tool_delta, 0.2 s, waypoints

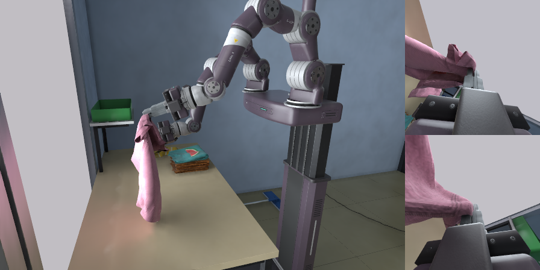R -252 335 1013, -94 20 -26, -31 -83 46, 6. L -172 169 764, -94 34 4, -34 -94 -5, 3. Base. Camera 639, 0 30 95, 100 0 0

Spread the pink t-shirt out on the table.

R503530503503499487499 L516494509498499499497 B500500500
